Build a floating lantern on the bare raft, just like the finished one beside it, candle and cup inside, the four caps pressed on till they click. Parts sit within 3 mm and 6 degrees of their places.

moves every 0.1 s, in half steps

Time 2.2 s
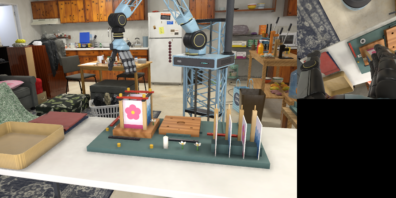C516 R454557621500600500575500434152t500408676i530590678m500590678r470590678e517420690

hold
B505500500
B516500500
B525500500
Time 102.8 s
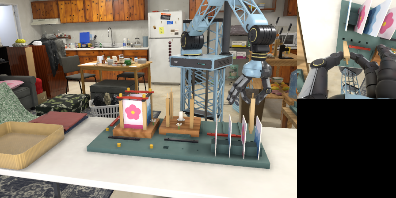C516 R611579515496600500400496506011t500482675i530597675m500516677r470595676e598449612

R459472539500440500500
R456478542500434500500
R454480543500432500500
R454484543501432502500
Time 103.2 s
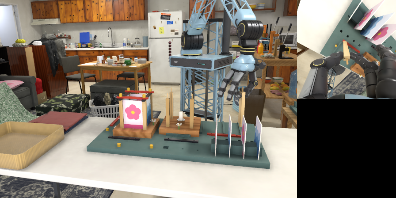C516 R602574524496600497409495458011t500482675i530595676m500516677r470595676e587438619

R456484544501432502500
R456486544500432500500
R454488543502434499500
R454490543502434499500
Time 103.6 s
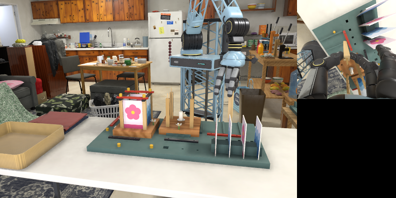C516 R594571532497600495437494422011t500482675i530595676m500516677r470595676e575431626

R454494543500432500500
R454494543500432500500e435478530
R454494543500432500500
R453496541500432500500
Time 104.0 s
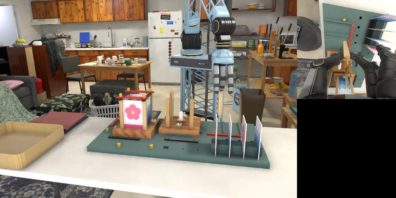C516 R584570542499600493484493401011t500482675i530595676m500516677r470595676e562426633

R454498543503434500500
R454500543503434500500
R453502541500432500500
R454502543500432500500
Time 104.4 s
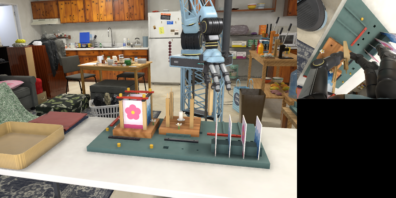C516 R574570551502600494535494407011t500482675i530595676m500516677r470595676e550423640

R454504543502432499500
R454508543502432499500
R455510540502434499500
R459510539500438500500
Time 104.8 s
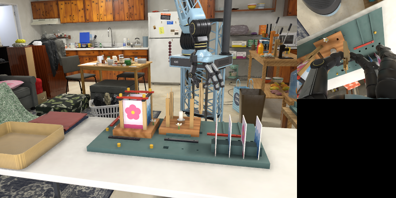C516 R563571562505600496581493442011t500482675i530595676m500516677r470595676e537423646

R463512534500444500500
R471516528502456499500
R478520521502468499500
R487524512500480500500
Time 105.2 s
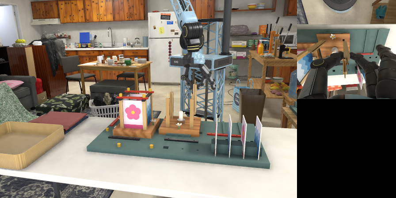C516 R557575568507600498596493474011t500482675i530595676m500516677r470595676e528425649

R496524505
R500520500500498500500
R500516500
R498508501
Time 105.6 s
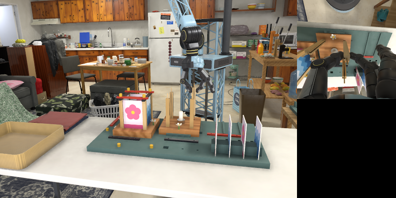C516 R556579568507600498597493478011t500482675i530595676m500516677r470595676e526427646

hold
R500500500
hold
hold
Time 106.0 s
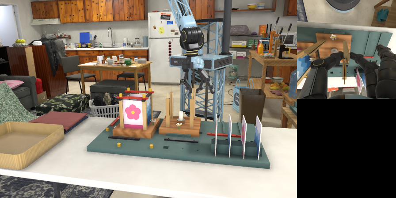C516 R556580568507600498597493478011t500482675i530595676m500516677r470595676e526428646

R498504501
R498510501
R500512500
R500512500498502501500
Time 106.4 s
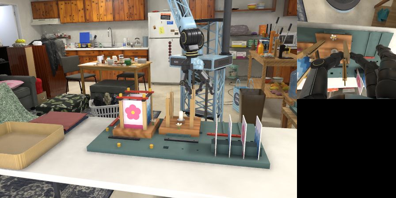C516 R556582569507600498597493478011t500482675i530595676m500516677r470595676e526428645

R500510500e493506497
Re492506499
R498502501
hold
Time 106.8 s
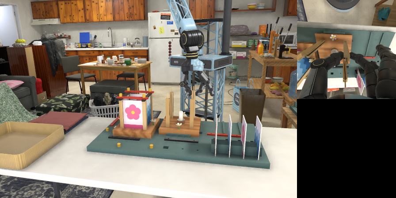C516 R556583568506600497597493477011t500482675i530595676m500516677r470595676e525429645

hold
hold
R500508500
R501516502
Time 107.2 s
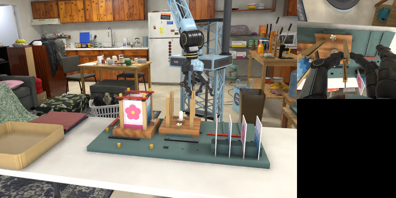C516 R556584569506600497597493477011t500482675i530595676m500516677r470595676e525430644

R500516500
R500510500t500518492m500471486
Rt500506498m500489496
Rt500499500m500500501
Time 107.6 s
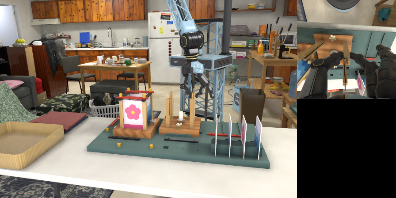C516 R556586569506600497597493477013t500480675i530595676m500517678r470595676e525431643

Rm500501500
Rt500499500
Rm500500499
Rt500497499m500502499
Rt500493500i500510495m500507500r500510495
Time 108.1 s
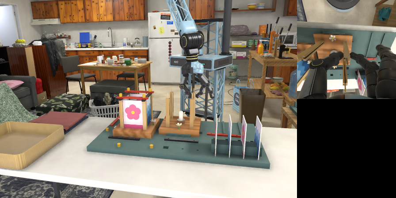C516 R556586569506600497597493477018t500478675i530595676m500519678r470595676e525431643

Rt500491500i500517491m500508500r500517491
Rt500495501i500517490m500505501r500517490
Ri500516489m500502500r500516489
Ri500514490r500514490
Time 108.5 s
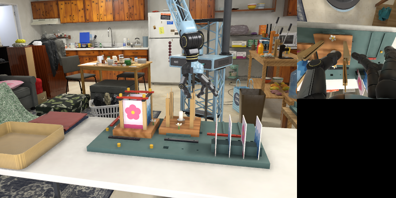C516 R556586569506600497597493477030t500472676i530616664m500526678r470616664e525431643

Ri500511492r500511492
Ri500506495r500506495
Ri500502498r500502498
R500498500t500502500m500499500
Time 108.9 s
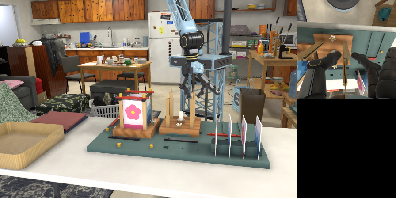C516 R556586569506600497597493477030t500472676i530622660m500526678r470622660e525431643

R500488500t500501500
R500476500t500506499i500502498m500492498r500502498
R500466500t500501500i500504497m500499500r500503497
R500458500
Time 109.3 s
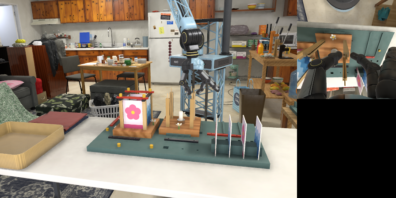C516 R556580569506600497597494477023t500475676i530622659m500522677r470620661e526428645

R502456496t500507498i500501499m500491498r500502498
R507454490t500501500i500502498m500500501r500504496
R514458475502500499500t500503499i500500499m500497499r500504496
R524464458t500498501i500501499m500504501
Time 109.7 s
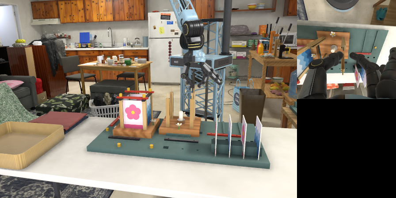C516 R558571565506600497597493477018t500478675i530623658m500519677r470619662e527425649

R535472443i500501499m500502501
R544478431499500498500
R548484426
R547490424
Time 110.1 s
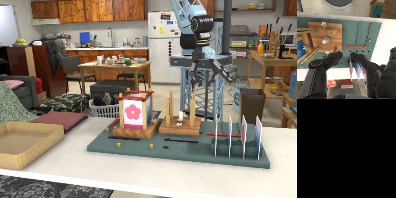C516 R568566549507600497597492477022t500477676i530624657m500522678r470619662e530429641

R547494424
R548496423499500498500
R548500423
R547504424
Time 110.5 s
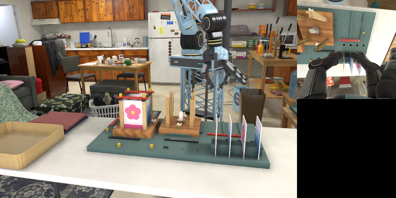C516 R578566532508600498597492477022t500476676i530624657m500522678r470619662e535437629

R549508425
R549510425
R547512424499498498500
R547512424
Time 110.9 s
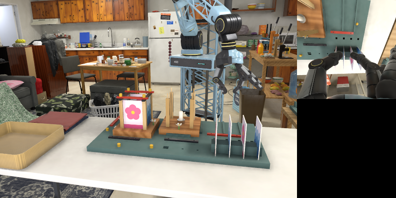C516 R588568516509600498597491477022t500476676i530624657m500522678r470619662e541449615

R547516424497500500500
R549518425
R548518423497500500500
R547520424
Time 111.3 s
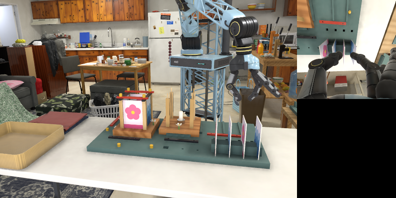C516 R599572499509600498597491477022t500476676i530624657m500522678r470619662e551463603

R543524430
R540524436497500500500
R533526449
R523528464
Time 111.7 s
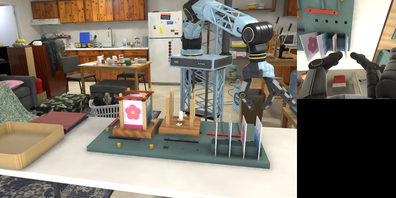C516 R607578486510600498597490477022t500476676i530624657m500522678r470619662e562478594

R513528481497500500500
R506526491
R499520498e492514496
R497514500e490510497
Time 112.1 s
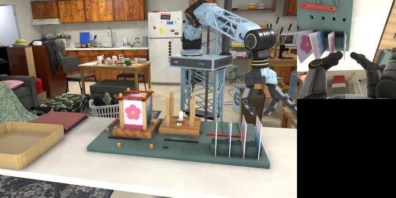C516 R608582484510600497597490477022t500476676i530624657m500522678r470619662e564484591

hold
hold
R501500502
hold
hold
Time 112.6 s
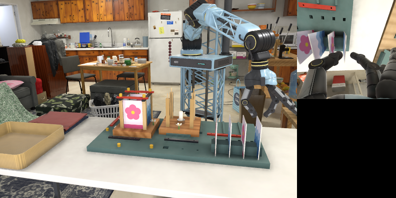C516 R608583484510599497597490477022t500476676i530624657m500522678r470619662e563484591

R500506500
R500514500
R500528500
R500534503t500501500m500498500r500506495
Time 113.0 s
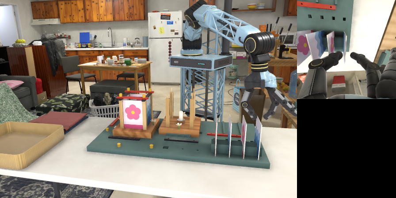C516 R608587484510599497597490477022t500476676i530624657m500522678r470619662e564486591

R500530503m500499500
R500522500t500505498i500498502m500491497r500504497
R500514500t500501500i500501500m500498500r500503497
R500508500m500499500r500501499
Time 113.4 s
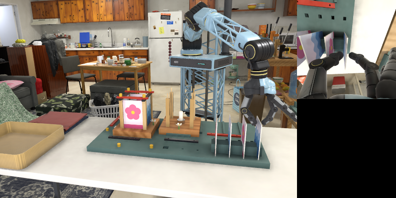C516 R608592484510599497597490477015t500479675i530624657m500517677r470623658e564489590

Rt500506498i500496503m500492497r500498501
Rt500500501i500499500m500500501r500501499
Rt500503501m500500501r500501499
Rt500502501m500500502
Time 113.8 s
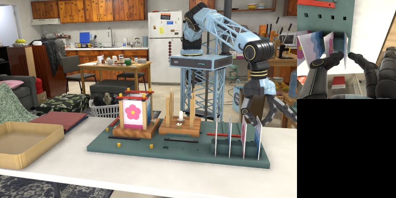C516 R608593484510599497597490477012t500480675i530619662m500515678r470624657e564489590

Rt500504500m500496500
Rt500505500m500495500
Rt500505500m500495500
Rt500504500m500496500
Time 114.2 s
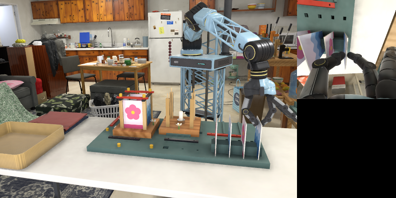C516 R608593484510599497597490477003t500485676i530619662m500511678r470624657e564489590

Rt500505500m500496500
Rt500504498i500505495m500493497
Rt500513494i500502498m500479489r500494505
Rt500521488i500499501m500466479r500493506
Rt500524487i500495504m500464477r500492506
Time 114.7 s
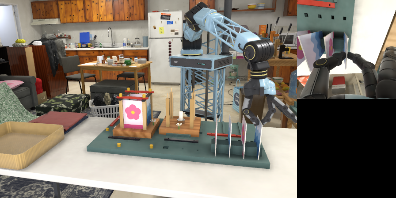C516 R608593484510599497597490477000t500488675i530617664m500508677r470620661e564489590

R498494501i500494504m500464477r500492506
R498488501i500494505r500492506
R500478500i500494504r500492505
R501470502i500493505r500492505
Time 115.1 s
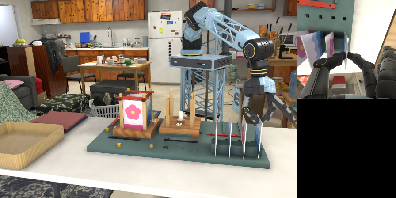C516 R608590484510599497597490477000t500489675i530610669m500508677r470611668e563488590

R501462502i500494504r500492505
R498460501i500497502m500464478r500492505
R499464498i500501499r500492505
R500474500i500501499r500493504
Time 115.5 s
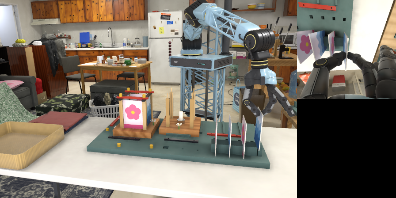C516 R608582484510599497597490477000t500489675i530605672m500508677r470601673e564483592

R501482502i500499500
R500488500i500497502
Ri500496502
hold
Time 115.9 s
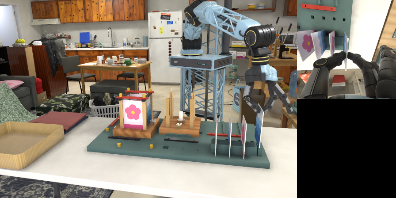C516 R608579484510599497597490477000t500489675i530604672m500508677r470597676e564482592

hold
Ri500497501r500499500
R498496501
R498478501i500496502r500499500
R500454503i500496502r500498500
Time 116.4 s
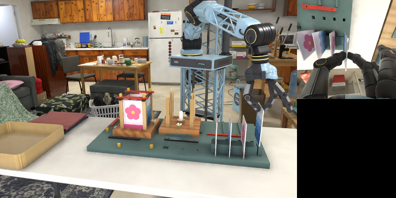C516 R608578484510599497597490477000t500489675i530598675m500508677r470596676e564482592

R496432505500504500500
R489420513500508500500
R477412529500514500500
R463410549502524499500
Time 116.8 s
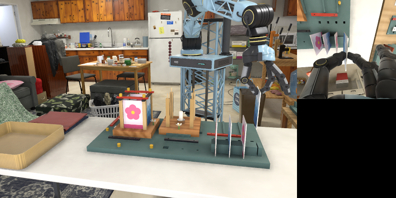C516 R605562487509599496595490472000t500489675i530595676m500508677r470594676e562470597

R450416563502532499500e450402561
R442426574502536499500e448400572
R438436582502540499500e457400580
R435442584502544499500e465404585
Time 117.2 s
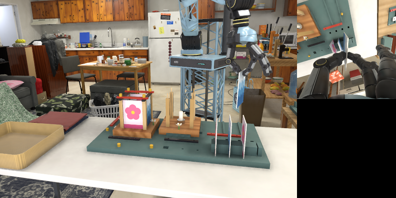C516 R592544505508599493582489444000t500489675i530595676m500508677r470594676e552447613

R434450587503544500500e472410587
R431458589503544500500e479418591
R431464589502546499500
R431470589502546499500
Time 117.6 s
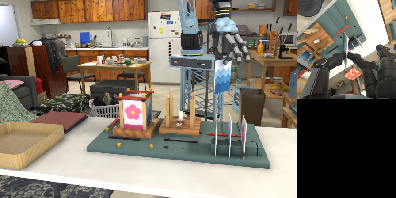C516 R578535524506599490558488419000t500489675i530595676m500508677r470594676e547428634

R431478589502546499500
R431484589503546500500
R432488591503546500500
R434492590502544499500
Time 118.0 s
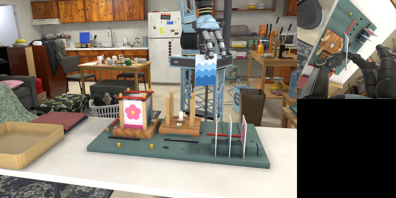C516 R563532544503599488527488404000t500489675i530595676m500508677r470594676e549415654

R431498589502544499500
R433502588503544500500
R436506583501542502500
R442508577501540502500
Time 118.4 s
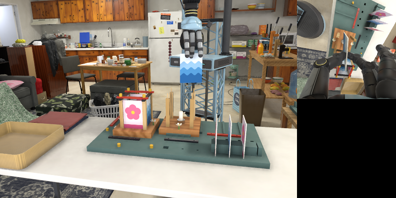C516 R550532561499599488498488401000t500489675i530595676m500508677r470594676e554407670

R452514564503532500500
R462518547502524499500
R478522528500516500500
R489524515
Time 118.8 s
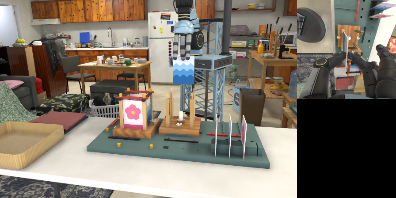C516 R542537572497599488478488403000t500489675i530595676m500508677r470594676e556405676

R496522505501502502500
R498518501
R500510500
hold
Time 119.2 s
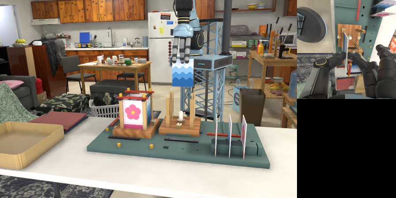C516 R541540572497599489477488403000t500489675i530595676m500508677r470594676e555406675

R500500500
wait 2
R500502500
R500508500
R500516500
